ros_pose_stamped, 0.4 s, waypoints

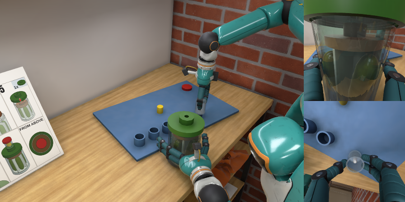R 341 -404 77, 0 1 -100, -1 -100 -1, 31, tips 0 -24 145, 12 25 146, -12 24 147. L 363 -186 60, 51 -86 -3, -86 -51 1, 126, tips 0 75 145, 12 -74 147, -12 -74 146. Base. Camera 265 471 609, 25 -81 -53, -95 -31 2
right_pose: {position: {x: 0.3414, y: -0.4038, z: 0.0771}, orientation: {x: -1.000, y: 0.006, z: 0.001, w: 0.003}}
right_gripper: {position: 0.0314}
right_thumb: {thumb_x: 0.0000, thumb_y: -0.0241, thumb_z: 0.1452}
right_index: {index_x: 0.0115, index_y: 0.0247, index_z: 0.1465}
right_middle: {middle_x: -0.0115, middle_y: 0.0240, middle_z: 0.1467}
left_pose: {position: {x: 0.3627, y: -0.1861, z: 0.0605}, orientation: {x: 0.625, y: -0.353, z: 0.603, w: 0.349}}
left_gripper: {position: 0.1261}
left_thumb: {thumb_x: 0.0000, thumb_y: 0.0750, thumb_z: 0.1455}
left_index: {index_x: 0.0115, index_y: -0.0745, index_z: 0.1466}
left_middle: {middle_x: -0.0115, middle_y: -0.0743, middle_z: 0.1464}
base: {forward: 0.0000, left: 0.0000, turn_left: 0.000}

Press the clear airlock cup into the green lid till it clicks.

right_pose: {position: {x: 0.3412, y: -0.4012, z: 0.0961}, orientation: {x: -1.000, y: -0.003, z: 0.001, w: 0.003}}
right_gripper: {position: 0.0169}
right_thumb: {thumb_x: 0.0000, thumb_y: -0.0088, thumb_z: 0.1402}
right_index: {index_x: 0.0115, index_y: 0.0143, index_z: 0.1436}
right_middle: {middle_x: -0.0115, middle_y: 0.0106, middle_z: 0.1429}
left_pose: {position: {x: 0.3547, y: -0.1723, z: 0.0605}, orientation: {x: 0.625, y: -0.353, z: 0.603, w: 0.349}}
left_thumb: {thumb_x: 0.0000, thumb_y: 0.0754, thumb_z: 0.1455}
left_index: {index_x: 0.0115, index_y: -0.0742, index_z: 0.1468}
left_middle: {middle_x: -0.0115, middle_y: -0.0735, middle_z: 0.1464}
base: {forward: 0.0000, left: -0.0001, turn_left: 0.000}
